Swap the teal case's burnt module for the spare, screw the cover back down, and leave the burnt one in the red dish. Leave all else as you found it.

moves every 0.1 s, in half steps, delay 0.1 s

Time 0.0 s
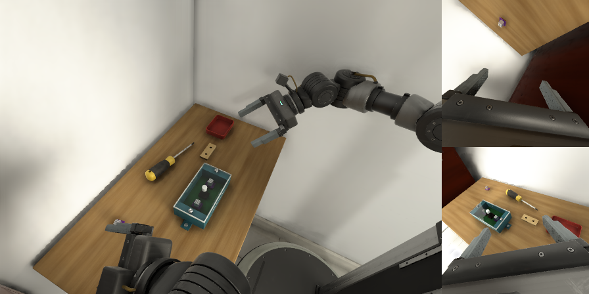C547 R532609367419556483476495597110e629566334 L464600272426561529490533406110e554560197

hold
L501500504
L503502522506502501500
L509504549516506502500e489502510
L518506582527510502500e478504515
L530506611535514503500e471506522
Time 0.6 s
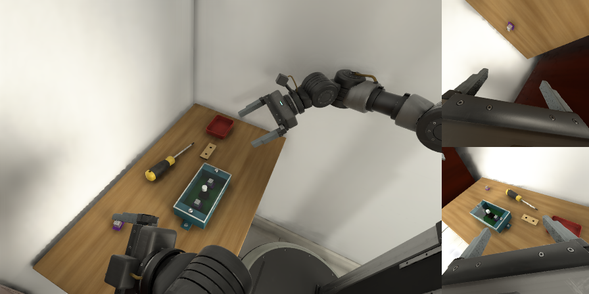C547 R532609367419556483476495597110e629566334 L466601280427557536487541409110e553560199

L547508635545518502500e468508531
L567506648552524497500e462506534
L590502653555532490500e459504536
L611500646557538486500e455502539
L630502631557544478500e453500539
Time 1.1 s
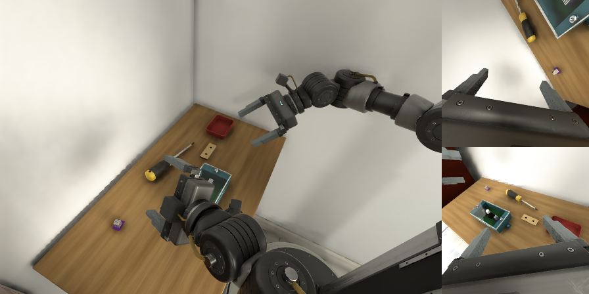C547 R532609367419556483476495597110e629566334 L483602317440535572473576441110e544562208

L640504607553550472500e453498537
L645506583546554467500e453496537
L637508551536552467500e454494533
L623512527527550466500e458492530
L604512508520546469500e463492525
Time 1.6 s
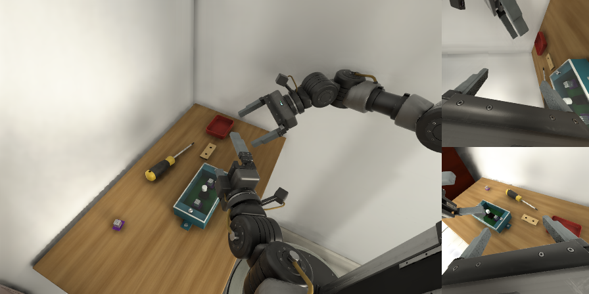C547 R532609367419556483476495597110e629566334 L520604340485508599482598489110e533562218

L580512495512538474500e471492520
L559510492507530481500e476492516
L535506493502520488500e485494510
L516504496e492498503
hold
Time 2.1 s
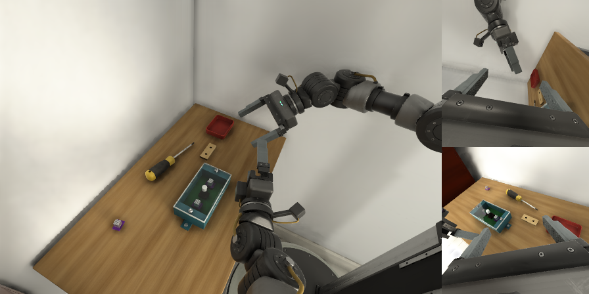C547 R532609367419556483476495597110e629565334 L536606339513500599500600500110e526560223

L500500500500500500500
hold
hold
B500500505
B499500516
B498500530
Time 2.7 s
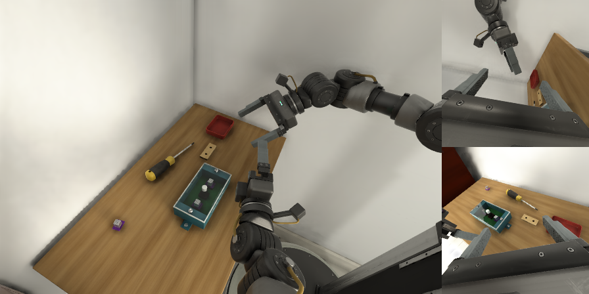C547 R531609367419556482475495597110e629566334 L536606339513500599500600500110e526560223

L499500496 B498500542
R499498496 B498500553
B497500562
R498500498 B496500569
B496500572
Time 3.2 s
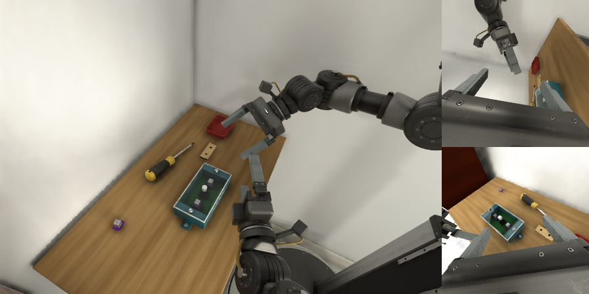C547 R519609352423556469459495591110e621566337 L529607325496500600500600500110e539560209

B497500575
B497500574
L498500500 B496500570
B496500566
B497500557
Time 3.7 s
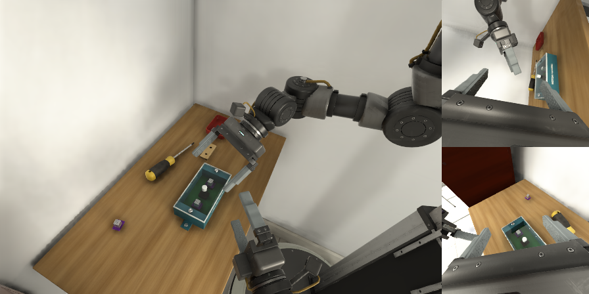C547 R505609325435556449436495576110e608566338 L522607302468500595500600500110e564560193

B498500548
R500500502 B498500537
B499500524
L500500502 B499500511
R501500504
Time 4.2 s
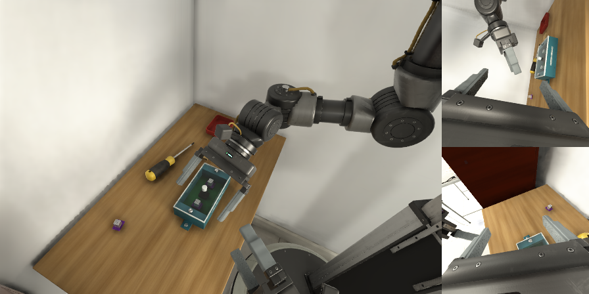C547 R501609307444556439424495565110e600566337 L521607287453500588500600500110e580560187

hold
hold
hold
hold
R495502507511492507500
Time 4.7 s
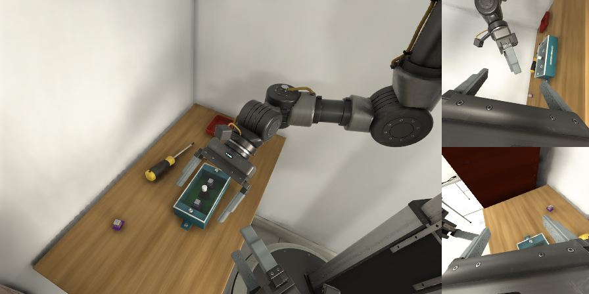C547 R501609308444556439424495564110e600566338 L521607287453500588500600500110e581560187

R490506516526482514491
R482510529546466524500
R473514540561454534488
R468514547570442537500
R469514549571436534493
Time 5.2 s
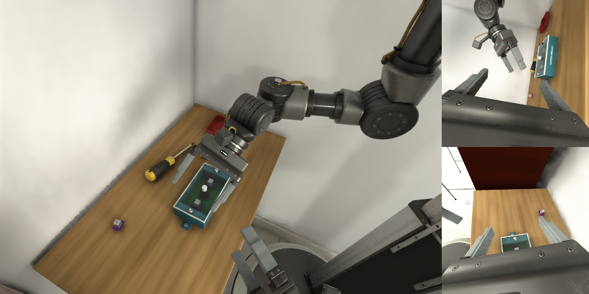C547 R497611313447565445415464538094e596566345 L522606287453500588500600500110e581560187

R467512549571432532500
R467512549571428530493
R469510551570424524500
R469510551568422521492
R467510551565418517500
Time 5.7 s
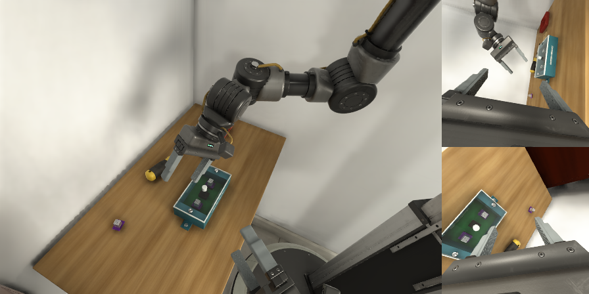C547 R489614326456582463434443451080e582565365 L522606287453500588500600500110e581560187

R469512549562416511494
R469514549560414508500
R469516549557412504500
R470518549554412498500
R472520546552410495500
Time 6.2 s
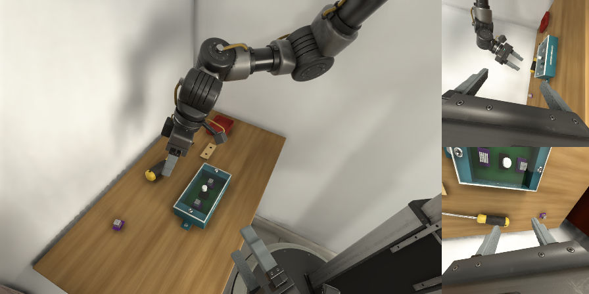C547 R480618340468593485503485401066e559556382 L521607287453500588500600500110e581560187

R476524542547412491500
R479528537543418488500
R486524526531438488500
R492516515519460491500
R497508506510478497500
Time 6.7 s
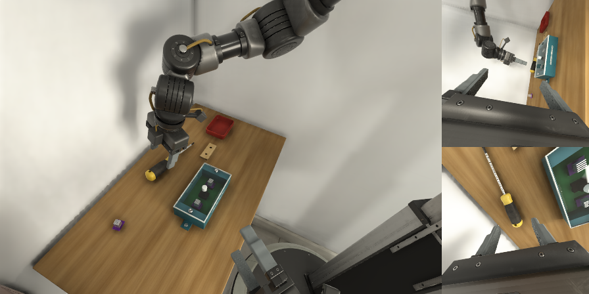C547 R474625351480598504571517431066e539546385 L521607287453500588500600500110e581560187

R500502502504492499500
hold
hold
hold
hold
hold
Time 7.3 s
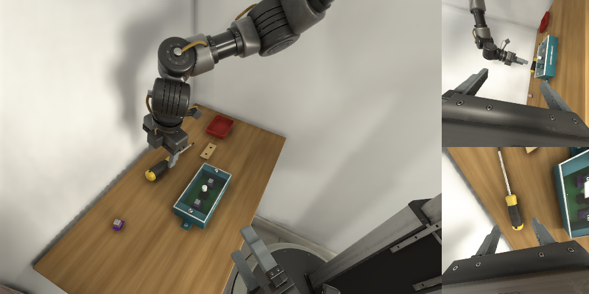C547 R473626351481598507577519440066e537545384 L521607287453500588500600500110e581560187

R500500498
hold
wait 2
R498504500500500500497
R496512499500500500490
R494522499
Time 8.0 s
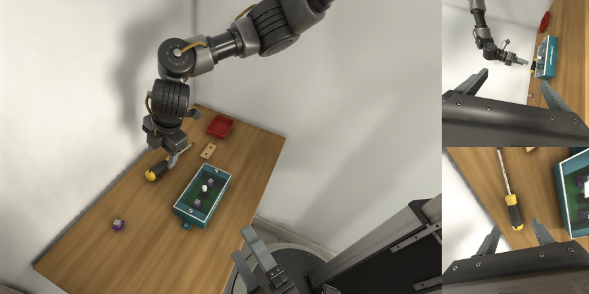C547 R473627351481598507577519440066e537545384 L521607287453500588500600500110e581560187

R492530497500500500488
R492536499
R490538499
R492538501
R492534503
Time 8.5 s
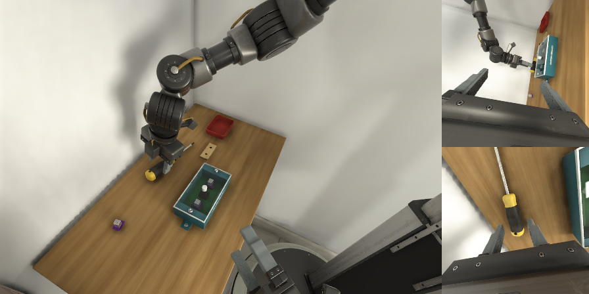C547 R471636351482598507577519440048e535546380 L521607287453500588500600500110e581560187

R494528501
R496522501500500500503
R498516502
R498510500500500500495
hold
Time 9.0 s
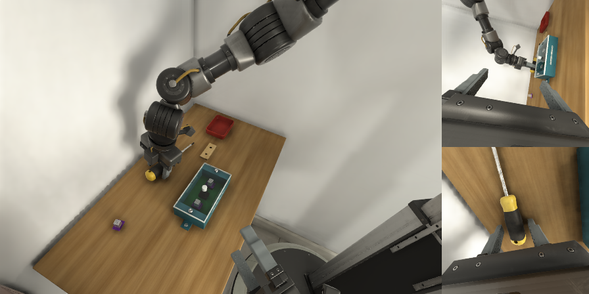C547 R469642352482598507577519440051e533546376 L521607287453500588500600500110e581560187

hold
R500498500500500500460
R500500500500500500460
R500500500500500500466
hold
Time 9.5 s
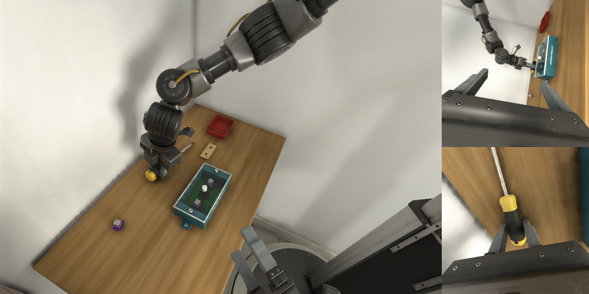C547 R469642351482598507578519440033e533546376 L521607287453500588500600500110e581560187

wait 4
R500490500 L498500502
R500476500 L497500505500500500488
R502458500502498500500 L495500509
R504444499502492500500 L494500513500500500478
R513432494503472495500 L492498513
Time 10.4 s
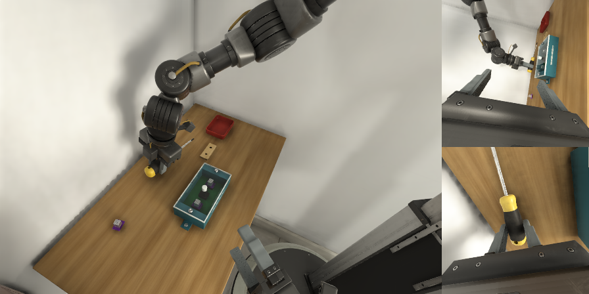C547 R469636351481598507578519441033e534546378 L521607288453500588500600500091e580560188

R524428486507450493500 L492498513500500500491
R539430478511426490500 L492500513
R556438470514406486500 L492500515500500500490
R569450462514396486500e469462523 L492498515
R575462459512396486500e453444525 L494500513500500500490
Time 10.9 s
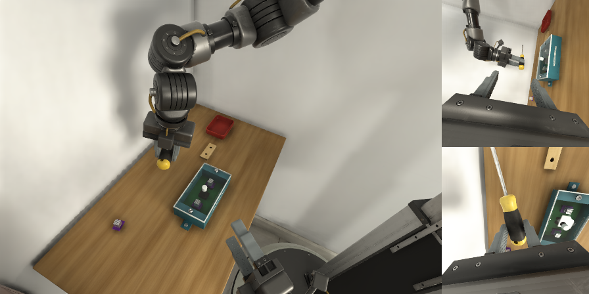C547 R479618345484599505599516500033e533541386 L518606292453500588500600500069e578561191

R583474456512394486500e444436520 L492500513
R589480455510392486500e438434507 L492498515500500500490
R589486455508394487500e438438493 L492498515
R591488455508392487500e438442476 L492500513500500500490
R591488455506392487500e449460465 L490500514
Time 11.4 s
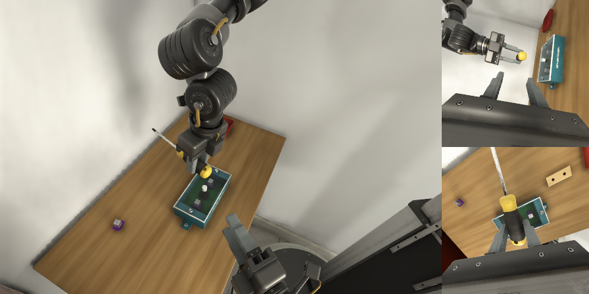C547 R502612333491600502556503583033e519526390 L516606296453500588500600500042e577561195

R589488455504392487500e458474457 L492500515500500500493
R583486456503398490500e460478449 L492500515
R577484459501404492500e462480445 L490500516
R558488470501428494500e475492455 L489498520
R540492480499452496500e488500469 L486500526
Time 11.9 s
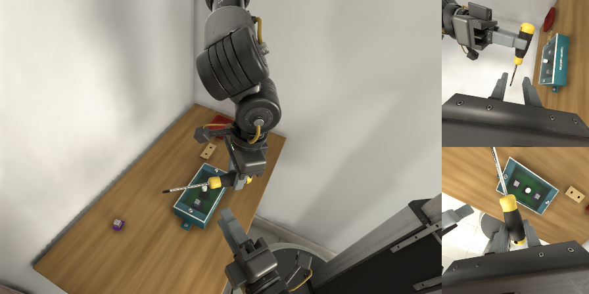C547 R523608322499600500467499594033e508518378 L513606301453500588500600500032e575561199

R519494491499476496500e494500485 L482500533
R506498499 L481498539
R500500500500500500500 L479498539
L481500535
L485500524
